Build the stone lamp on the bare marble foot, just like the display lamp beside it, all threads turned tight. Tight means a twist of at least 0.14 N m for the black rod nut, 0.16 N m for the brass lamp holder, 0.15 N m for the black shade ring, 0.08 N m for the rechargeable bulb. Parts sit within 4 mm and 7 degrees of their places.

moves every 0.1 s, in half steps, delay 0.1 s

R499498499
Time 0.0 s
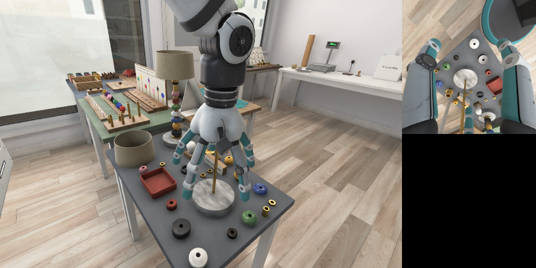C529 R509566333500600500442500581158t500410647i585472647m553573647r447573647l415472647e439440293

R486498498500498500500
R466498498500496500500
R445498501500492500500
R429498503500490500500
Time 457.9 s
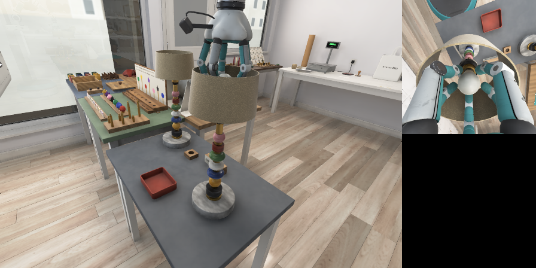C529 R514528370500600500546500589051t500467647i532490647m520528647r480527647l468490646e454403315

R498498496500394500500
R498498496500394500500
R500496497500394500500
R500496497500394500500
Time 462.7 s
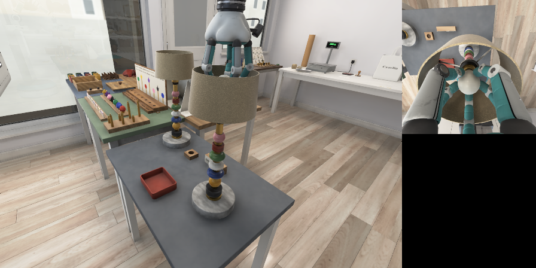C529 R514528370500600500460500409038t500473647i526491647m516522647r484522647l474492647e455403315

hold
hold
Rt500505498i494502498m496494497r504494497l506501497
R500498497500496500500t500502499i498501499m499498499r501498499l502500499
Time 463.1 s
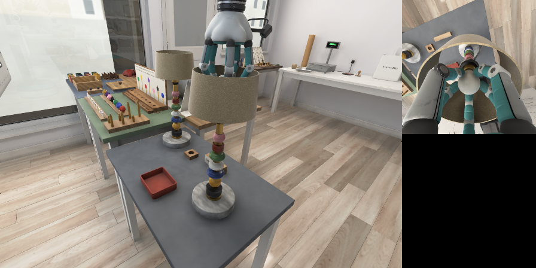C529 R514528370500600500443500418038t500473647i526491647m516522647r484522647l474492647e455403315

R500498497500494500500t500499500i501500500m500501500r500501500l499500500
R500498497500492500500
R498498496501484499500t500499500i501499500m501500500r500501500l499500500
R498500496501468499500t500499500m501500500l499500500
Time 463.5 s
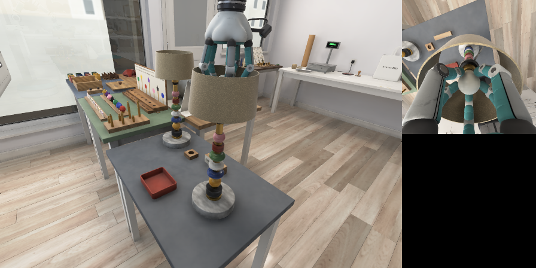C529 R514528370500600500446500416041t500472647i527492647m517523647r483523647l473491647e455404315

R500498497500438500500t500497500i502499500m502502500r499502500l497499500
R500498497499410501500t500495500i504498500m503504500r497504500l495498500
R497498497500398500500t500496500i504499500m503504499
R497498497500394500500m501502499r498502499l498499500
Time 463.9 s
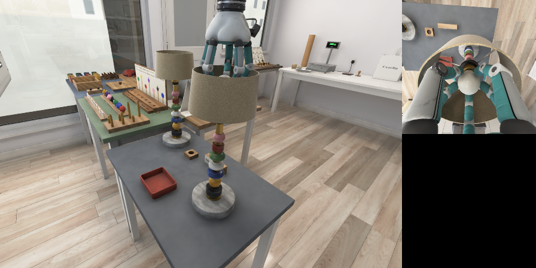C529 R514528370500600500487500401046t500468647i529490647m519525648r482525647l470491647e455403315

R498498496500394500500
R500498497501394501500
R500498497501396501500
R500498497500396500500
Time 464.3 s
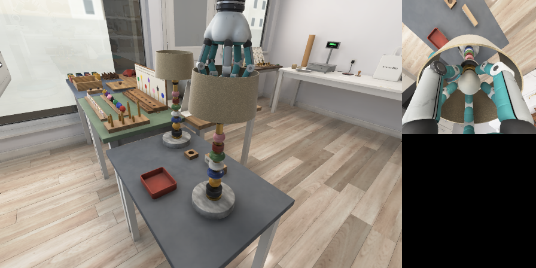C529 R514528370500600500562500422051t500466647i532490647m520527647r480527646l468490647e455403315

R498498496500394500500
R498498496500394500500
R500498497500394500500
R500498497500394500500
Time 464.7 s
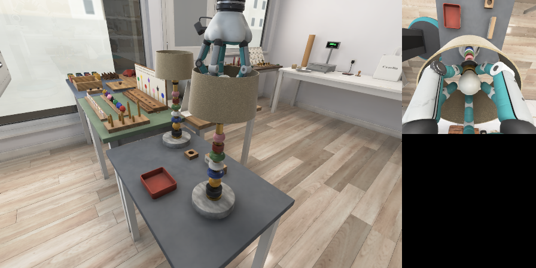C529 R514528370500600500599500489051t500466647i532490647m520527647r480527646l468490647e455403315

R500498497500396500500
R498498496500396500500
R498498496500394500500
R501498496500394500500
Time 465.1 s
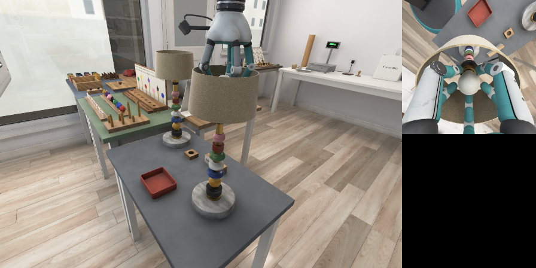C529 R514528370500600500577500563051t500466647i532490647m520527647r480527646l468490647e455403315

R501498496500394500500
R500498497500396500500
R500498497500396500500
R500498497500394500500
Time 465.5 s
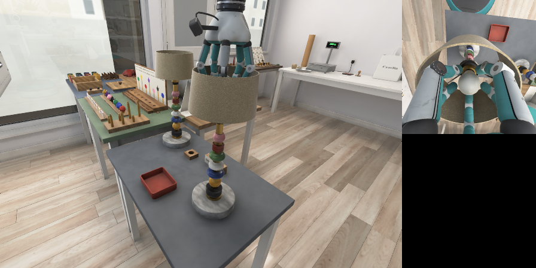C529 R514528370500600500509500600051t500466647i532490647m520527647r480527646l468490647e455403315

R500498497500394500500
R500498497500394500500
R498498496500394500500
R498498496500396500500
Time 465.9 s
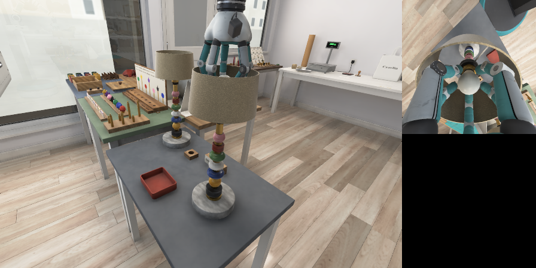C529 R514528370500600500434500576051t500466647i532490647m520527647r480527646l468490647e455403315

R500498497500396500500
R500498497500394500500
R500498497500394500500
R500498497500394500500
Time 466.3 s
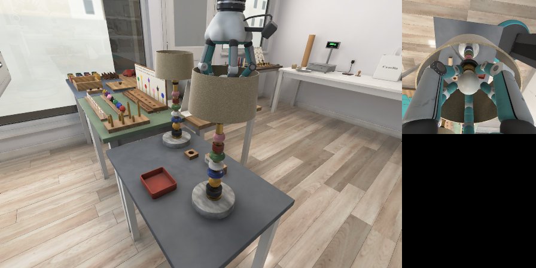C529 R514528370500600500400500506051t500466647i532490647m520527647r480527646l468490647e455403315

R500498497500416500500
R498498496501456501500
hold
hold
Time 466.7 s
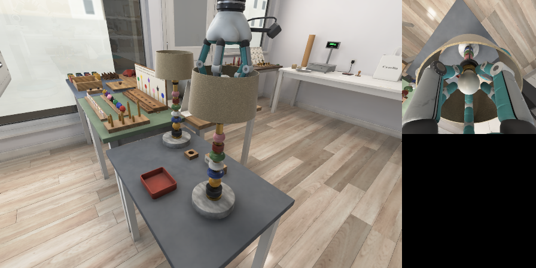C529 R514528370500600500414500450051t500466647i532490647m520527647r480527646l468490647e455403315

hold
R500498497500504500500t500504500i496501500m498498500r502498500l503501500
R500498497500508500500t500506500i494502500m497496500r503496500l505502500
R500500497500518500500t500506500
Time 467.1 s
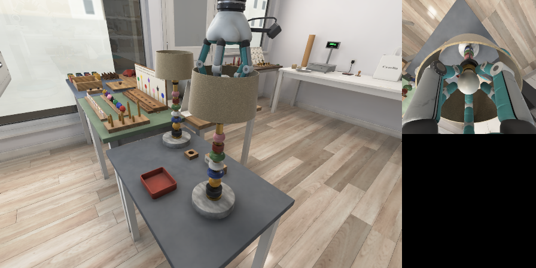C529 R514528370500600500413500451048t500468647i530490647m519526647r481526646l469490647e455403315

R500500497501532499500t500506500i494502500m497496500r503496500l505502500
R499498499500562500500t500501500i494502500m497496500r503496500l505501500
R497498497500592500500i499500499m497496500r503496500l505501500
R498500496500604500500t500505498i495502497m497496498r502497498l505501498
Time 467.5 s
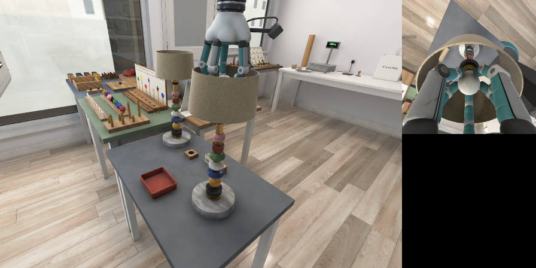C529 R514528370500600500403500476040t500472648i526492648m516523647r483523647l473492647e455403315

R500498497500606500500t500509497i491503496m496495497r503495497l507502496
R500498497500606500500t500508497
R500498497500606500500m496495497
R499498499500606500500i492502497r504495497
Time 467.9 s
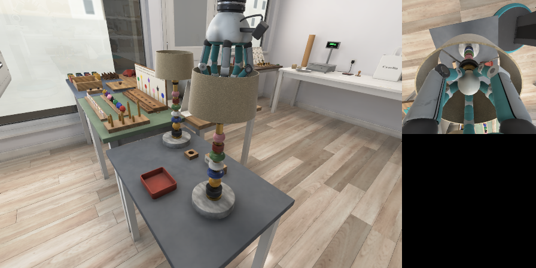C529 R514529370500600500414500552038t500473647i525492647m516522647r484522646l474492647e455403315

R500498497500606500500
R500498497500606500500
R500498497500606500500
R500498497500606500500
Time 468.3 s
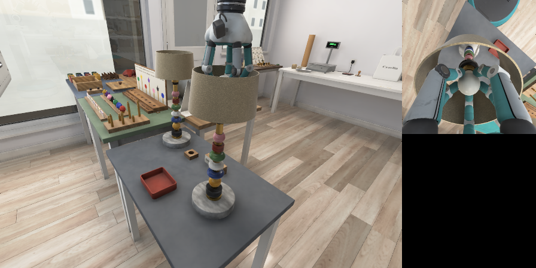C529 R514529370500600500478500597038t500474647i525492647m516522647r484522646l474492646e455404315

R500498497500606500500
R500498497501606499500
R500498497501606499500
R501498496500606500500
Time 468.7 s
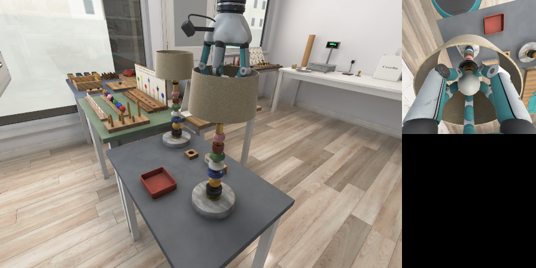C529 R514529370500600500554500584038t500473647i525492647m516522646r484522646l474492646e455404315

R501498496500606500500
R501498496500606500500
R501498496500606500500
R501498496500606500500
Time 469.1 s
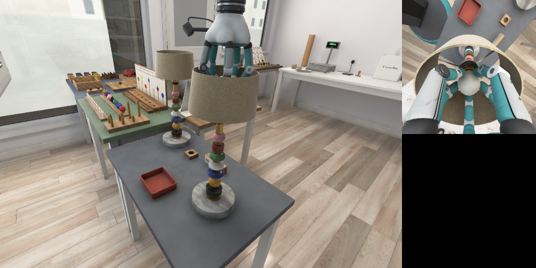C529 R514529370500600500600500510038t500473647i525492647m516522646r484522646l474492646e455404316

R500498494501606499500
R500498494501606499500r503495498
R500498494500606500500
R498498496500606500500
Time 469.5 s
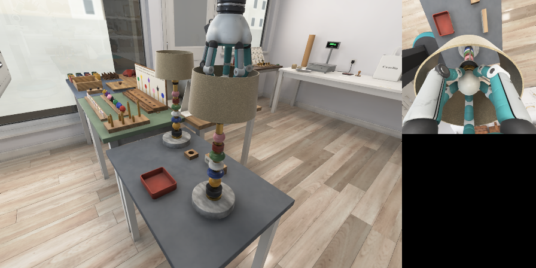C529 R514529370500600500582500443038t500473647i525492647m516522646r484522646l474492646e455404315

R498498496500606500500
R498498496500606500500
R498498496500606500500
R498498496500606500500
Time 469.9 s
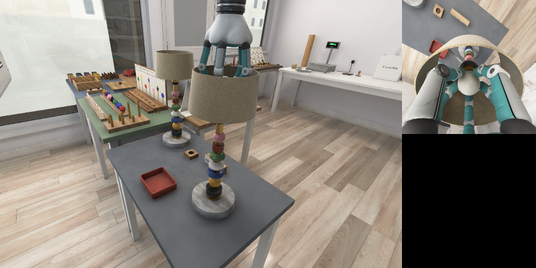C529 R514529370500600500516500401038t500473647i525492647m516522646r484522646l474492646e455404315

R498498496500606500500
R498498496500586500500
R498498496500544500500
hold
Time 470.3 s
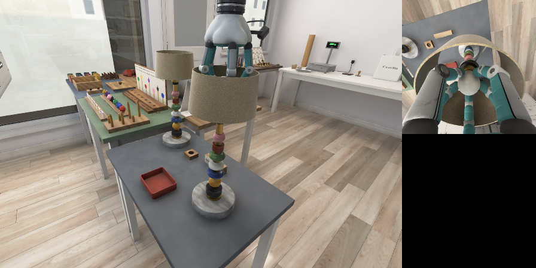C529 R514529370500600500445500416038t500473647i525492647m516522646r484522646l474492646e455404315

Ri493503496m497494497r503495498
hold
Rt500503499i496502499m498497499r501497499l504501499
R498496496500496500500t500501500i499500500m499500500r501500500l501500500
R498496496500494500500t500499500i500500501m500501500r500501500l499500500
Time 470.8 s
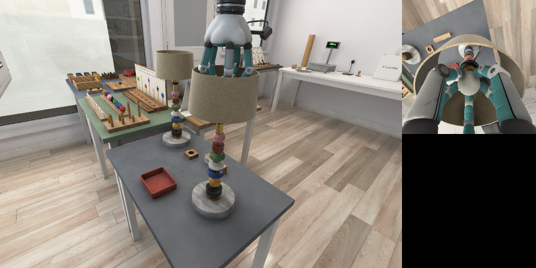C529 R514529370500600500442500419039t500473647i526492647m516522647r483522646l474492647e455404315

R498498496500494500500i501500500m501501500r500501500
R498498496500490500500t500499500r499501500l499500500
R500498497500480500500i501500500m501501500r499501500l499500500
R500498497500456500500t500496500i504498500m503504500r497504500l495499500
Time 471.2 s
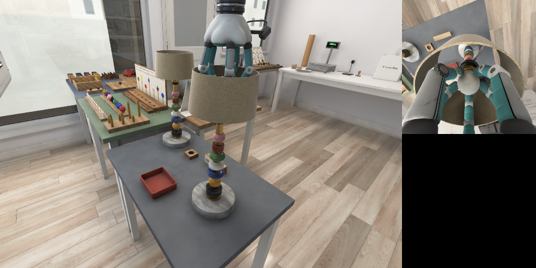C529 R514529370500600500446500416042t500471648i527491647m517523647r483523646l472491647e455404315

R500498497500424500500t500494499i505498499r497504500
R500498497501404501500t500496499r498503500
R501498499501396501500l499499500
R501498499500394500500i501500500
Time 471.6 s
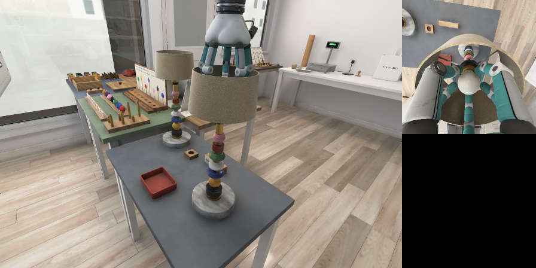C529 R514529370500600500494500400051t500466647i531490647m519527647r480527646l468490647e455404315

R500498497500394500500t500501500
R500498497500394500500
R500498497500394500500
R500498497500394500500
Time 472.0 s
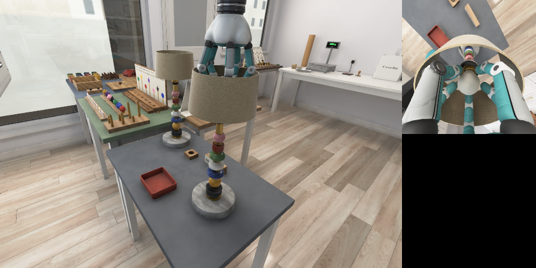C529 R514529370500600500567500426051t500467647i532490647m519527647r480527646l468489647e455404316

R500498497500394500500
R499498499500394500500
R497498497500392500500
R498498496500392500500
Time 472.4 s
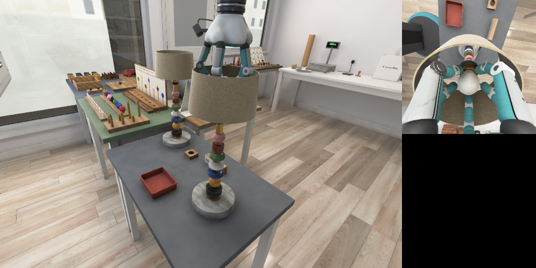C529 R514529371500600500600500507051t500467647i532490647m519527647r480527646l468489647e455404316

R500498497500394500500
R500498497500394500500
R500498497500394500500
R498496496500394500500
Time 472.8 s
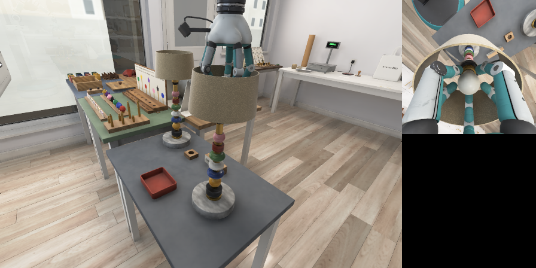C529 R514529370500600500571500570051t500467647i532490647m519527647r480527646l468489647e455404316

R498496496500398500500
R500498497500430500500
R500500497500472500500
hold
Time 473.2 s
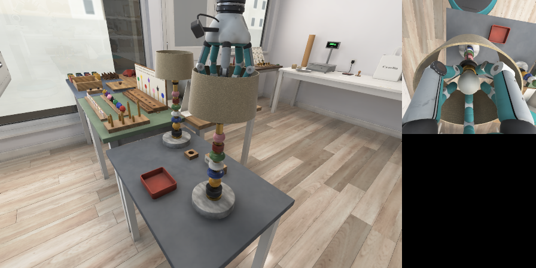C529 R514529370500600500508500600051t500467647i532490647m519527647r480527646l468489647e455404316

hold
R500498497500502500500t500501500i499500500m499499500l502501500
R500496497500506500500t500505500i496501500m497496500r503497500l505502500
R500498497500518500500t500505500i495501500r503496500l505502500
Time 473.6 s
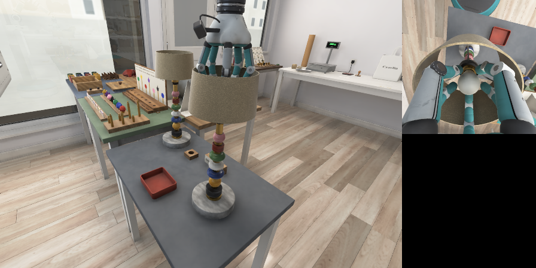C529 R514529370500600500508500600051t500467647i532490647m519527647r480527646l468489647e455404316

R500498497500534500500t500505500i495502500m497496500l506502500
R498498496500562500500i495502500m497495500r503496500l506502500
R498498496500590500500t500500499i495502500m500499500r503496500l501500500
R500498497501602501500t500502499i498500499m499498499r500499500l503501499
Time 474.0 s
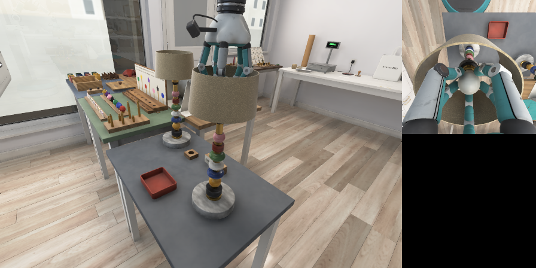C529 R514529370500600500535500594042t500472647i528491647m517523647r483524647l473491648e455404316

R500498497501602501500t500506498i494502497m496494497r503496498l508502497
R498498496500602500500t500509497i490503495m493490495r505492495l513504494
R498498496500598500500t500509497i489504495m493490495r506492495
R500498497501574499500
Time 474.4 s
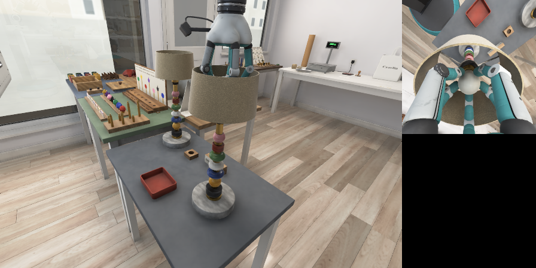C529 R514529370500600500590500543040t500473647i527492647m516523647r484523646l474492647e455404316

R500496497501546499500
R500496497500532500500
R500496497500530500500l512502495
R500498497500494500500
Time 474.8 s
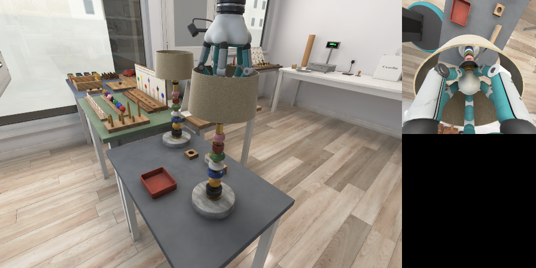C529 R514529370500600500600500502039t500473647i526491647m517522647r484523646l474493647e455404316

hold
hold
hold
Ri490502496l511505495
R498498496500502500500
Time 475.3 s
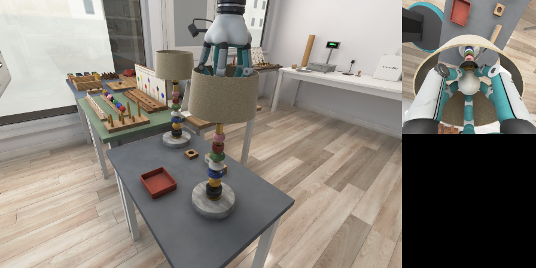C529 R514530370500600500600500505039t500473647i527493646m515523647r483522646l475491647e455404316

R498498496500514500500
R500498497500524500500i489501496l511505495
R500498497500530500500
R500496497500532500500
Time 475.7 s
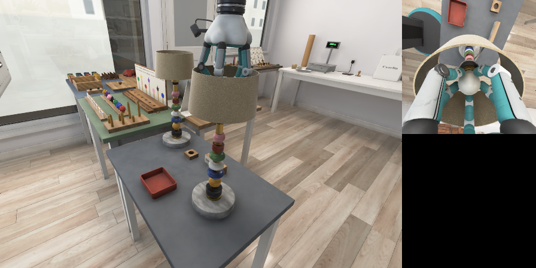C529 R514530370500600500600500492039t500473647i526491647m517522647r485523646l474493647e455404316

R500498497500532500500
R500498497501530499500
R500496497501522499500i490505496m491492496r503491497l512501496
R500496497500514500500i491507495m489494495l512499495
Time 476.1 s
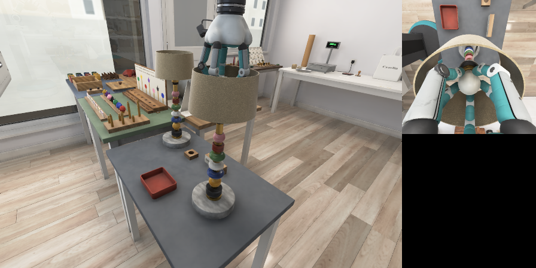C529 R514530370500600500596500471039t500473647i526489647m519521647r486524646l474495647e455404316

R500498497500496500500
Ri492509495m488495495r500489496l513496495
hold
Ri493509496l514496495
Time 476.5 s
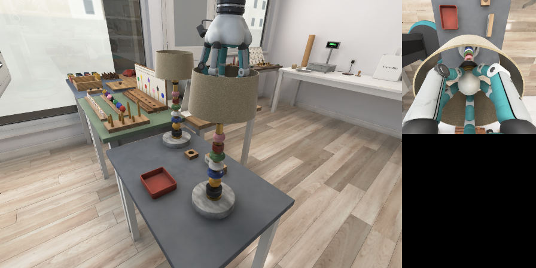C529 R514530370500600500596500472039t500473647i525490646m518521646r485524646l473494647e455404316

hold
Rt500505498i495505498m493496498r501493498l508499497
Rt500501500i499501500m499499500r500499500l501500500
Rt500499500i501500500m500501500r500501500l499500500
Rr499500500
Rt500499499i501500499m500501499r499500499
Rr499501500l499499500
Rt500496500i504499500m502504500r497503500l496498500
Rt500495500i506500500m502506500r496504500l495497499
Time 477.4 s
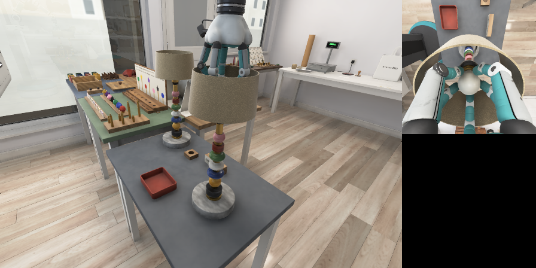C529 R514530370500600500596500471044t500470647i528488646m519523646r484526646l471494647e455404316

Rm501505500r496503500l496497499
Rt500499500i502501501m500502500r498500501l498497500
Ri500501500l500498500
Rr500499500
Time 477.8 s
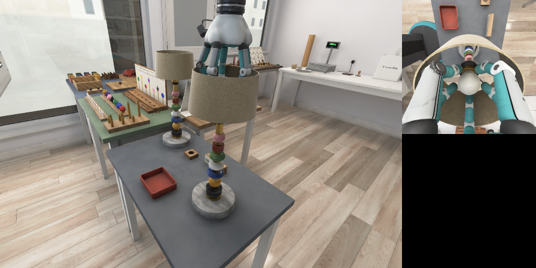C529 R514530370500600500596500471052t500466647i532489646m520528647r480528647l467489647e455404316

Ri500501500
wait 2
R498476496
R498450496
R498428496
